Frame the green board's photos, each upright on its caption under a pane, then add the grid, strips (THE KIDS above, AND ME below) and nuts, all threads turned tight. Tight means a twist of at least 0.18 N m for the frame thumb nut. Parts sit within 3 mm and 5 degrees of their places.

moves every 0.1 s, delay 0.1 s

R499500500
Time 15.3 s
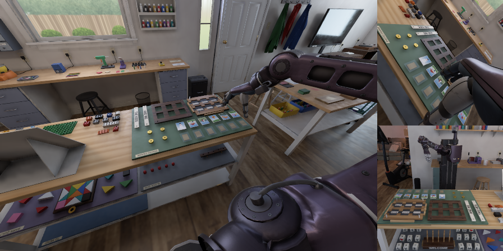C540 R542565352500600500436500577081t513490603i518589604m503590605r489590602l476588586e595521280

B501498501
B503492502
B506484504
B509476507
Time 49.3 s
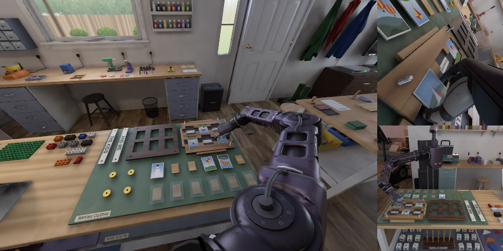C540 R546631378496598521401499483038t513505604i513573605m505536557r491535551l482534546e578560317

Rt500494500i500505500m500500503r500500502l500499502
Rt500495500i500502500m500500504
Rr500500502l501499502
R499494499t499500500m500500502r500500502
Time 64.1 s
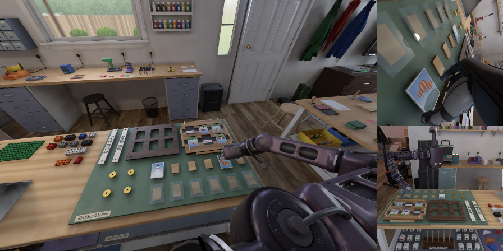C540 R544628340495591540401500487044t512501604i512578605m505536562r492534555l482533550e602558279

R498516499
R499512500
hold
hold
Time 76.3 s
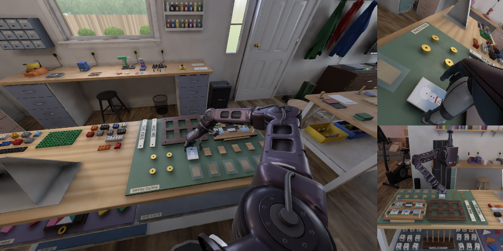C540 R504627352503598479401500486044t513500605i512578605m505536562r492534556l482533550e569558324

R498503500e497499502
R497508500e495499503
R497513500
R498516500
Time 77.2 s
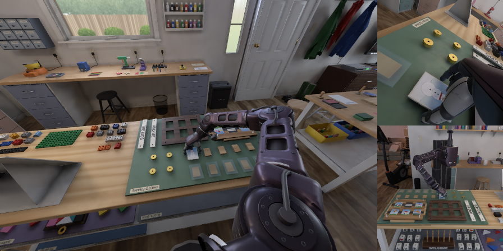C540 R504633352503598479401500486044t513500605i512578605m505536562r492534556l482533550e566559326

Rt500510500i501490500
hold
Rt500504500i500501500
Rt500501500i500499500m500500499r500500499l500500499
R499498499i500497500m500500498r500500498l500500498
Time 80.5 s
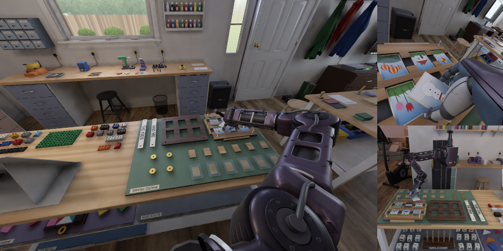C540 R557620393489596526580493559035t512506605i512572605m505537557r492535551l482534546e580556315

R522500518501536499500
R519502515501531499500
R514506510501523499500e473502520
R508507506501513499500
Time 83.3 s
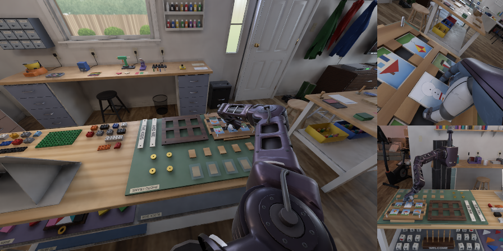C540 R566631400496598521599500516035t512506605i512572605m505537557r492535551l482534546e562560327

hold
Rt500502500i500498500
Rt499500500i500501500
Rt500498500i500502500
Rt500496500i500504500
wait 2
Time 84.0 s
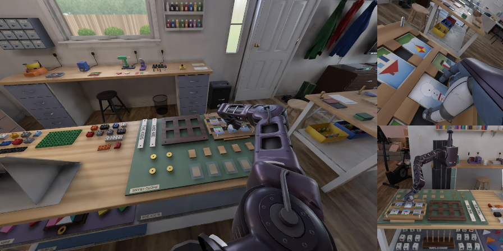C540 R566631400496598521599500516040t513504605i512576605m505537557r492535551l482534546e562560327

Rt500497500
hold
R499494499
R499484499
R502476496i500501500m500500502r500500501l500500501
R507472490m500500503r500500502l500499502
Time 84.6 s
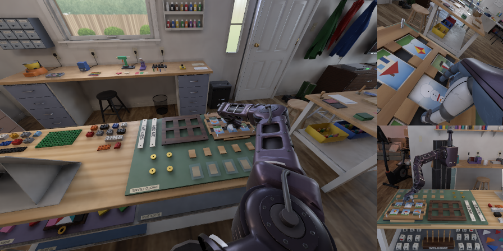C540 R566627400497598521599500516043t513501605i512576605m505536557r492535551l482534546e565558326

R515477479m500500504r500499503
R524487467m500500503l501499502
R531496459m500500502r500500502l500500501
R533499455l500500502
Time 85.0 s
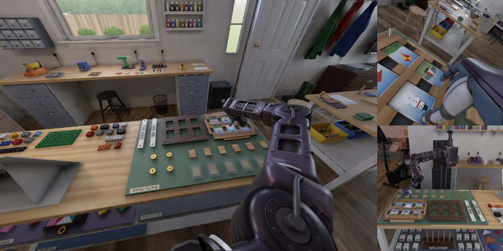C540 R573620391497598521599500516043t513501605i512577605m505536561r492534554l482533549e579555316

R533499454
R533500454
R533500455
R533500455
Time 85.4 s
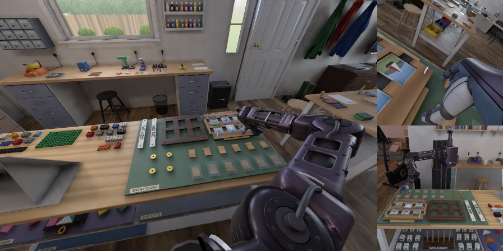C540 R587620373497598521599500516043t513501605i512577605m505536562r492534555l482533550e593555299

R533500455
R534500455
R532500456e510466468
R531501458e507464470
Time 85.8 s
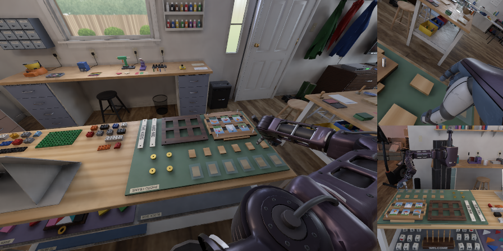C540 R600620356497598521599500516043t513501605i512577605m505536562r492534555l482533550e601549282

R525506465e505478475
R516516478
R507519489
R501512497
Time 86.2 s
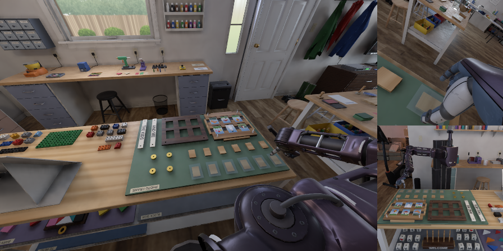C540 R610625344496598521599500516043t513501605i512577605m505536562r492534555l482533550e602545276

hold
hold
hold
R499499500
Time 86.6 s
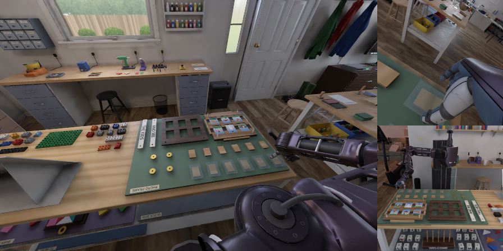C540 R610627343497598521599500516043t513501605i512577605m505536562r492534555l482533550e602545276

hold
R498499501
hold
hold
R499500500
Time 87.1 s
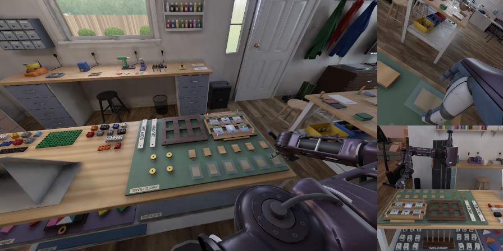C540 R610627344497598521599500516043t513501605i512577605m505536562r492534555l482533550e602545277

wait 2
R496503499500501500500
R494507498500502500500
R495513498
R497516499
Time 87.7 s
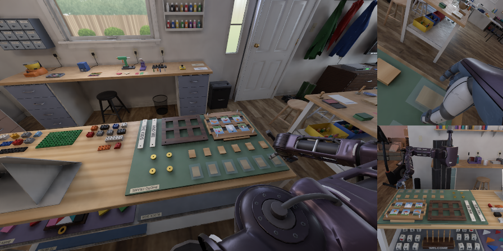C540 R609630343497598521599500515043t513501605i512577605m505536562r492534555l482533550e602547278

R499512500
hold
hold
R498499500
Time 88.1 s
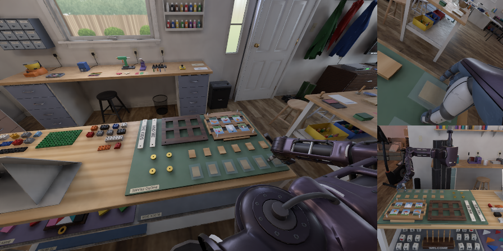C540 R609633343497598521599500515043t513501605i512577605m505536562r492534555l482533550e602548280

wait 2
Rt500504500i500495500
Rt500502500i500499500
Rt500503500i500496500m500500499r500500499l501500499
Rt500502500i500496500m500500501r500500501l501500500
Rt500508500
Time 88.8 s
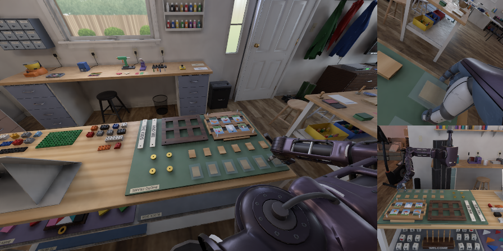C540 R609633343497598521599500515038t513504605i512573605m505536562r492534555l482533550e602548280

Rt500502500i500496500m500500501r500500501
Rt500499500i500499500
Rt500501500i501495500m500500498r500500498l500500499
R499499500m500500497l500500498
R499497500t500504500r500500497
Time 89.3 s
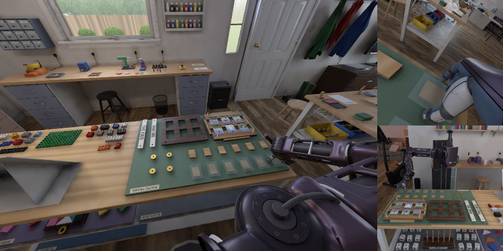C540 R609633343497598521599500515036t512504605i513571605m505536562r492534555l483533550e602548280

R499495500m500500497l500500498
R499488500r500500498
R498481500t501504500i500496500l500501498
R497475505m500500499r499501498
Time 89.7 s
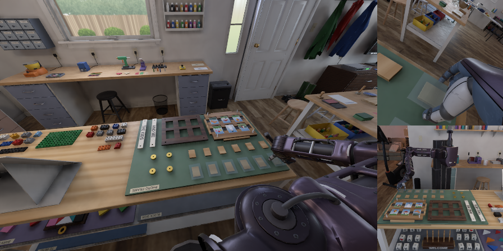C540 R609630343497598521599500515036t512505605i513570605m505536558r492534552l482533547e602546278

R494474514
R489480529501500499500
R483488544502500498500
R480495553503499498500
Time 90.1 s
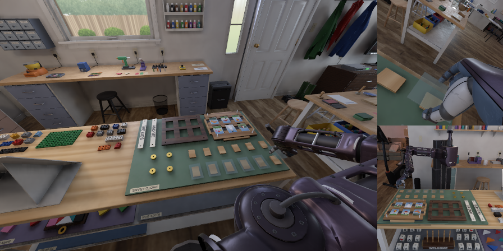C540 R605621354498598522599499515036t513505605i513570605m505536558r491535551l482534546e600546284

R479498555503499498500
R480499554503500498500
R480499554503500497500
R479499555
